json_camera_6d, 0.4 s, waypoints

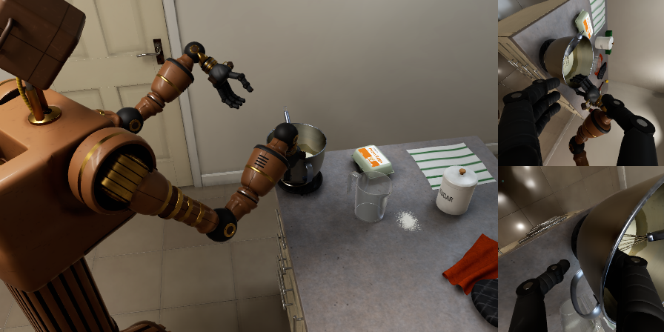R 147 15 1617, 14 48 87, 22 -87 44, 34, tips 0 -27 145, 23 25 146, 0 25 146, -23 25 146. L -20 -254 1653, 75 66 3, 45 -48 -75, 64, tips 0 42 145, 23 -40 146, 0 -40 146, -23 -40 147. Camera 1193, -5 -77 -64
{"right": {"position": [0.147, 0.015, 1.617], "rotation": [-0.966, -0.126, 0.225, 0.217, -0.870, 0.443], "gripper": 0.034, "thumb": [0.000, -0.027, 0.145], "index": [0.023, 0.025, 0.146], "middle": [0.000, 0.025, 0.146], "ring": [-0.023, 0.025, 0.146]}, "left": {"position": [-0.020, -0.254, 1.653], "rotation": [0.482, -0.579, 0.657, 0.449, -0.481, -0.753], "gripper": 0.064, "thumb": [0.000, 0.042, 0.145], "index": [0.023, -0.040, 0.146], "middle": [0.000, -0.040, 0.146], "ring": [-0.023, -0.040, 0.147]}}

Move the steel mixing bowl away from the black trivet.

{"right": {"position": [0.147, 0.015, 1.617], "rotation": [-0.966, -0.126, 0.225, 0.217, -0.870, 0.443], "gripper": 0.026, "thumb": [0.000, -0.022, 0.145], "index": [0.023, 0.021, 0.146], "middle": [0.000, 0.021, 0.146], "ring": [-0.023, 0.021, 0.146]}, "left": {"position": [-0.020, -0.254, 1.653], "rotation": [0.482, -0.579, 0.657, 0.449, -0.481, -0.753], "gripper": 0.064, "thumb": [0.000, 0.042, 0.145], "index": [0.023, -0.041, 0.147], "middle": [0.000, -0.040, 0.147], "ring": [-0.023, -0.040, 0.147]}}
